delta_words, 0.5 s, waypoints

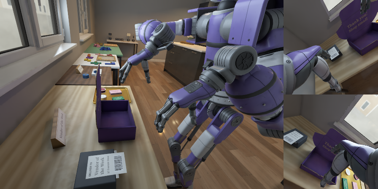R -6 206 572, 0 100 0, -98 0 -21, 96, tips 15 -12 123, 21 106 124, 4 106 125, -13 107 122. L 128 241 337, 0 100 0, 98 0 21, 96, tips 15 12 123, 21 -106 124, 4 -106 125, -13 -107 122. Camera 461, 4 43 90, 100 -10 0

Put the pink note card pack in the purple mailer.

R left 14 down 16 away 33 cw 7 close 3t500505501i500495501m500495500r500495500 L right 0
